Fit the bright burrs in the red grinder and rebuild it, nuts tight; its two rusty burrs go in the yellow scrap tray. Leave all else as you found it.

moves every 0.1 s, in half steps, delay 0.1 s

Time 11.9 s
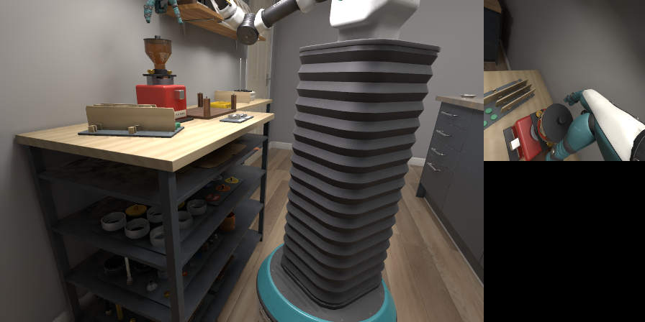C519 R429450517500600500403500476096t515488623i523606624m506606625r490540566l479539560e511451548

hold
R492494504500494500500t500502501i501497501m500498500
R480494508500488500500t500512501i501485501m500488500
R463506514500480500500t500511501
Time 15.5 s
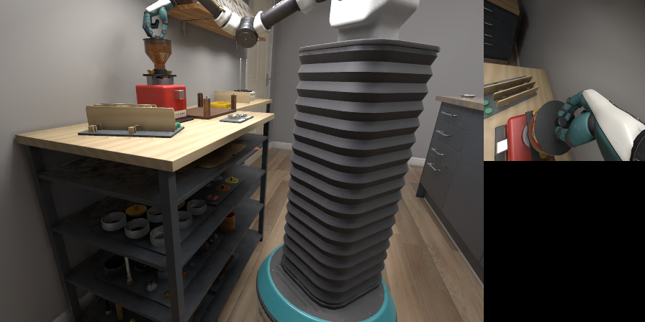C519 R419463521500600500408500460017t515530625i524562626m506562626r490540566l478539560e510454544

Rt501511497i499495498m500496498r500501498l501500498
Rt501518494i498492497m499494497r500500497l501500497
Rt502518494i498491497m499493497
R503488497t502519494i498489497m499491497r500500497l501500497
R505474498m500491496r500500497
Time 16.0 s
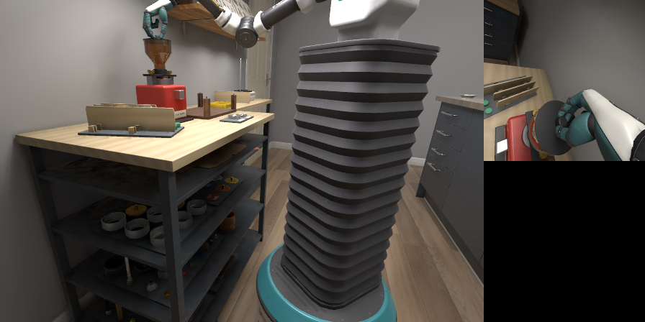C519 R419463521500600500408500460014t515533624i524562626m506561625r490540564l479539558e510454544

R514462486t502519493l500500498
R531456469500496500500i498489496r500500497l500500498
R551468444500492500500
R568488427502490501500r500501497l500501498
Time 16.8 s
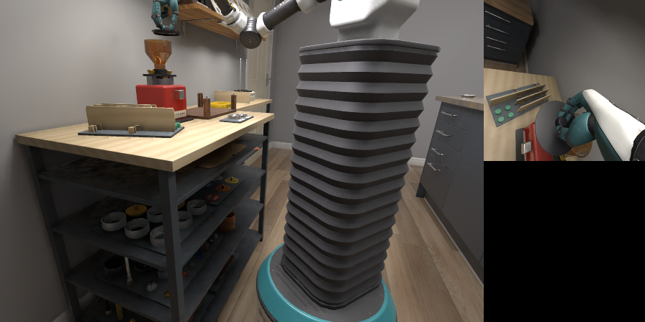C519 R436458504499600501412500453013t515532624i523561626m506561625r490541558l479540552e515454550

R575528413500490500500
R575528413500488500500r499501499l500501499
R577532413500488500500
R574536414501488498500
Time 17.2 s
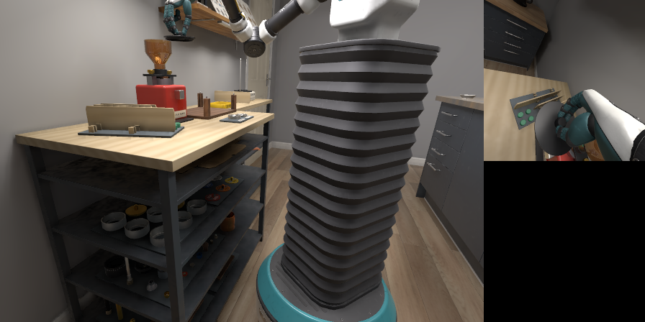C519 R451465487499600501415500447013t515533624i523561626m506561625r490542556l478541551e517465544

R570548419501490498500
R563560427500490500500
R554580439500492500500
R539594459500494500500
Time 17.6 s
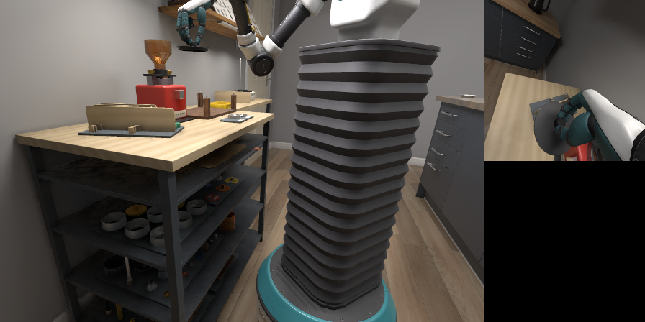C519 R465474472499600501420500440013t515533624i523561626m506561625r490542556l478542551e524486519

R524606477
R510614491
R503614497
R501614498
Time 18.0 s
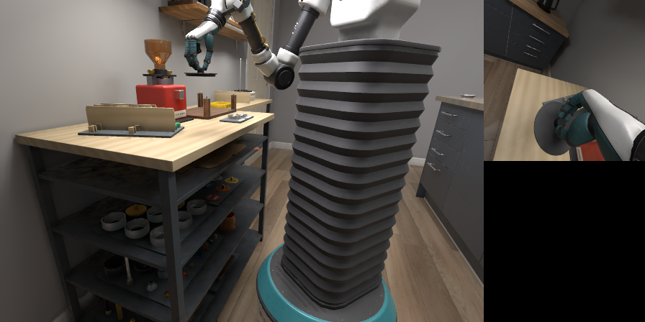C519 R470495466499600501421500438013t515533624i523561626m506561625r490542556l478542551e543498509

R501614496
R503612497
R503610497
R503602499500500500500
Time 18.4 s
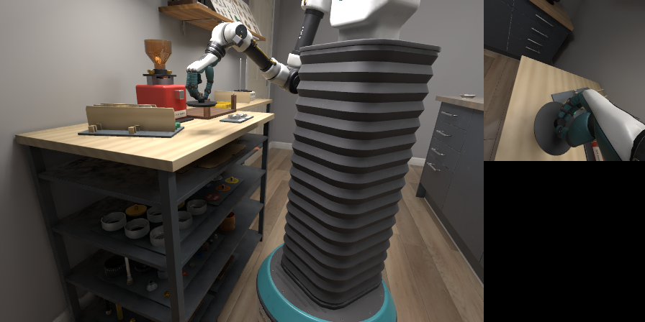C519 R470519466500600501421500438013t515533624i523561626m506561625r490542556l478542551e556501510

R501584498
R501558498
R501534498
R501522498
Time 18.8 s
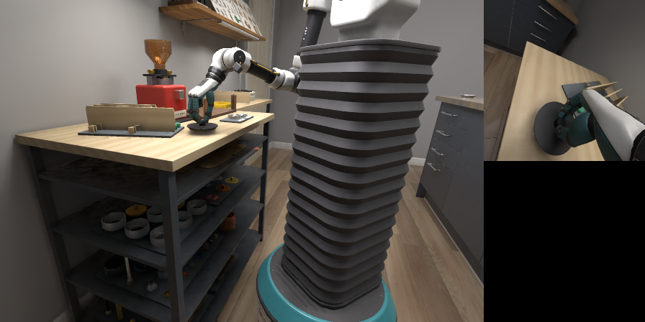C519 R471537466500600501421500438013t515533624i523561626m506561625r490542556l478542551e561502510

R501514498
R503506499
hold
hold
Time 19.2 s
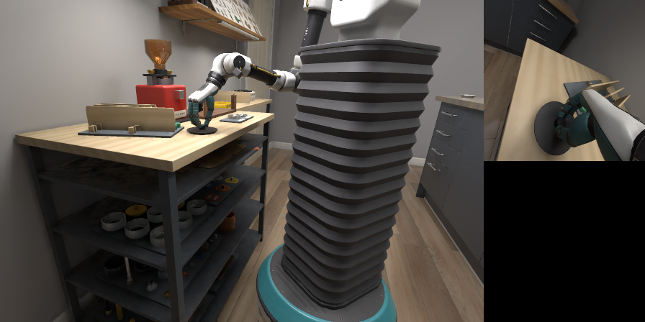C519 R470539466499600500421499438013t515532624i523561625m506561625r490542556l478542551e562502509

hold
Rt501510497i499495498m500496498
Rt500501500i500499500m500499500
Rt500498500i500502500m500502500
Rt500496500i500504500m500504500
Rt500490500i500511500m500511500r500499502l500499501
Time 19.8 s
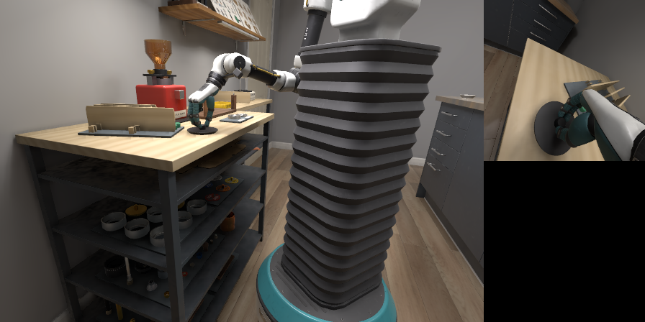C519 R471540466499600500421500438016t515531625i524562626m506562625r490542556l478542551e562502510

Rt500477499i500523499m500524500r500498506l501497503
R501496498t500470500i500531500m500531501r500499505l500499504
Rt500466498i500534498m500534500l501498504
Ri500522499r500500502l501499506
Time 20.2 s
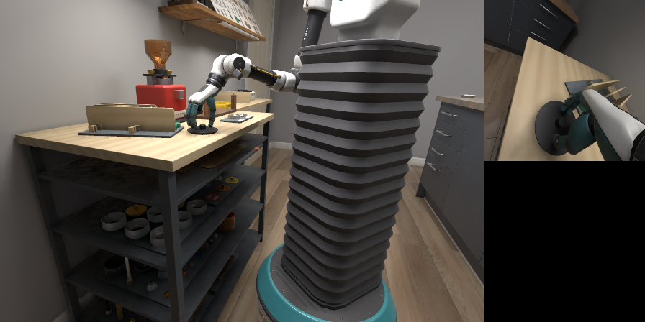C519 R471540466500600501421500438058t515511625i524584626m506584625r490540560l478540553e562503509

Rr500500502
hold
Rr500500502
Rr500500502
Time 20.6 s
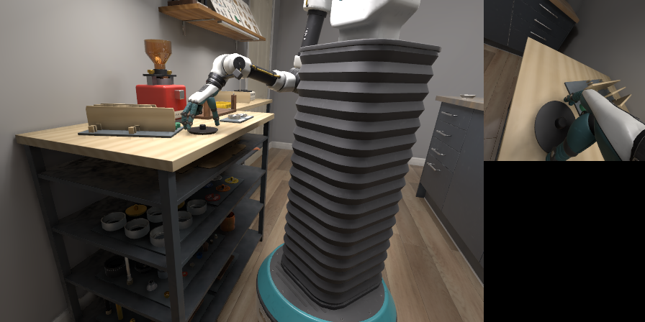C519 R471540466500600501421500438096t515487623i524606624m506606625r490540564l479539559e562502509

Rr500500502
Rr500500502
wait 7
R501486498
R501466498
R501438498
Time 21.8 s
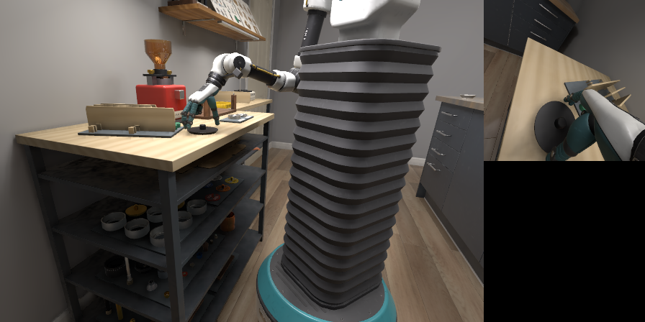C519 R471539466500600501421500438096t515487623i524606624m506606625r490540566l479539559e562502509

R501412498
R501392498
R501384498
R501384498
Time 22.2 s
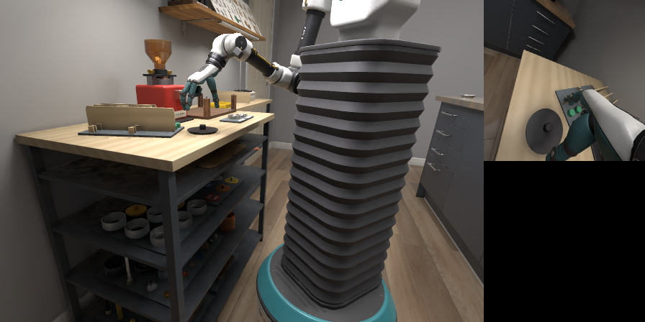C519 R471521466499600500421500438096t515487623i524606624m506606625r490540566l479539559e558502510

R497384501
R490388509500502500500
R480390520500504500500
R467400537500508500500
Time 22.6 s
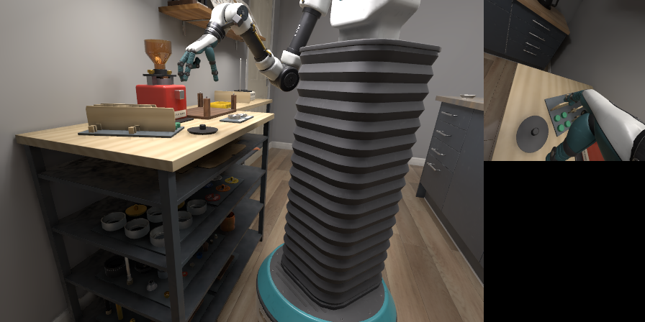C519 R469499467499600500421499439096t515487623i524606624m506606625r490540566l479539559e546499511

R456412550499510502500
R446422561499512502500
R440432565499514502500
R438440569499514502500
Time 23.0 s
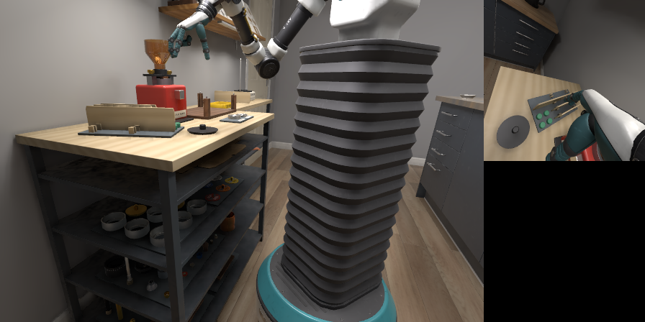C519 R459482478498600501417499445096t515487623i524606624m506607625r490540566l479539559e529486529

R436444570499516504500
R432446573499516504500
R432448573499516504500
R432448575499514504500
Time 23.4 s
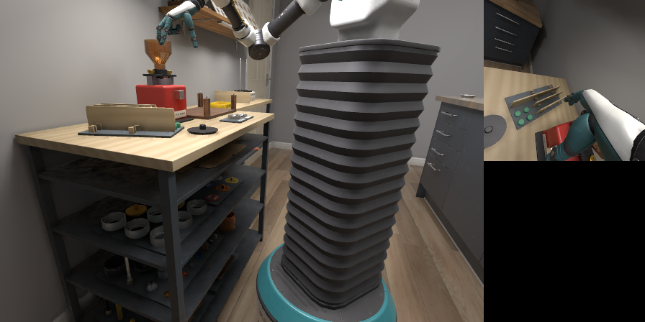C519 R446472493497600500411497454096t515487623i524606624m506607625r490540566l479539559e522465549

R432448573499516504500
R432450573499516504500
R432452573499516504500
R434462574499514502500
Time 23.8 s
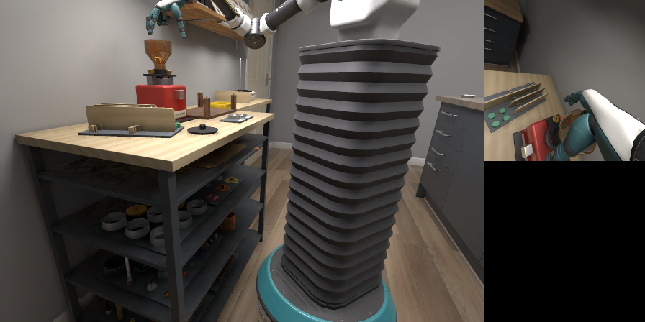C519 R432462508495600499407495464096t515487623i524606624m506607625r490540566l479539559e518454554

R438482569499514502500
R453504551499510502500
R473526528501506503500
R491528512501504503500
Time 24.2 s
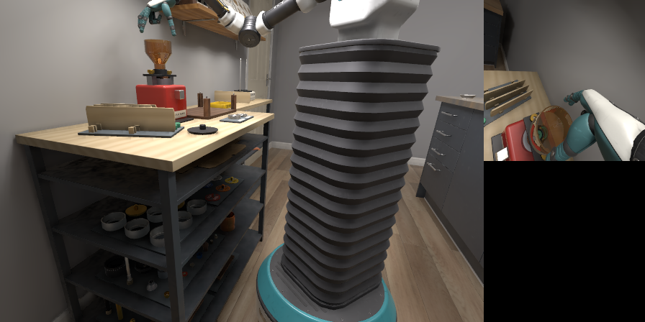C519 R420460520494600498404494472096t515487623i524606624m506607625r490540566l479539559e513453549

R501518503
hold
hold
hold
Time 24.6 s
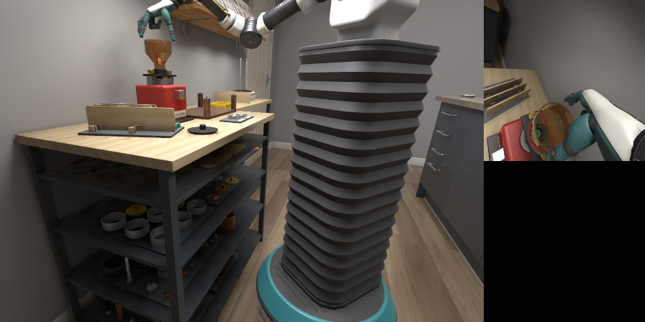C519 R420463522493600499404493473096t515487623i524606624m506607625r490540566l479539559e514454550

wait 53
Rt500497499i498510495m498512498
Rt499489496i499513494m498513498
Ri499514493m498512498
Rm499506499
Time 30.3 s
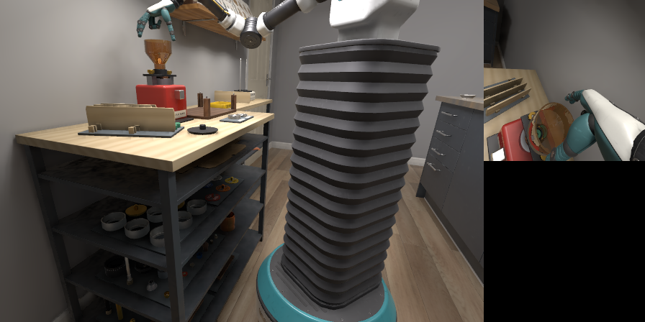C519 R419463521493600499404493473096t514484622i522613621m505616624r490540566l479539559e514454550

Ri500504498
Rm500501499
hold
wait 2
R503514497
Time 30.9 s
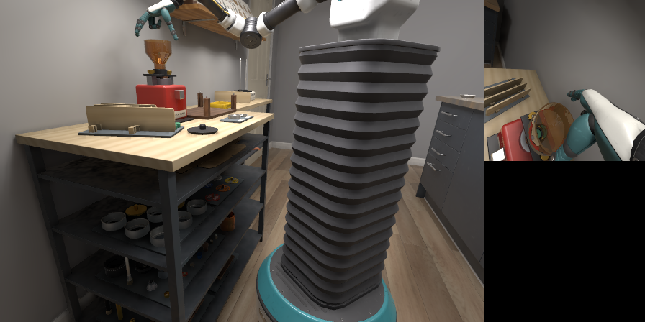C519 R419463521493600499404493473096t513476618i523622617m504621622r490540566l479539559e514454550

R501532496500498500500
R503536499
R503526499
R503512499
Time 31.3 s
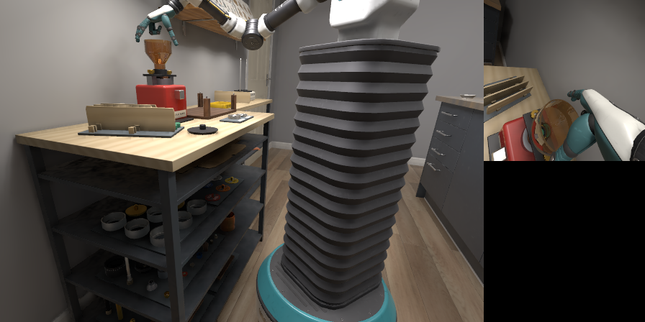C519 R419469521493600499404493472096t513476618i523622617m504621622r490540566l479539559e516455551

hold
hold
hold
Rt502516506i501480509m502480503
hold
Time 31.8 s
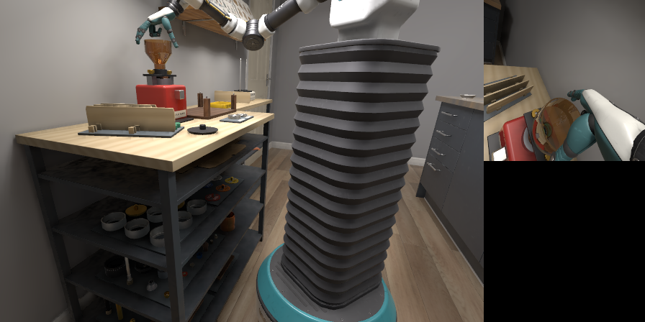C519 R419471521493600499404493472096t514477618i523621617m504621622r490540566l479539559e516456551

Rt501510504
Ri500496502m501494501
Rt500513504i500496501m500498500
Rt500514505i500496502m500498501r500500498l500501498
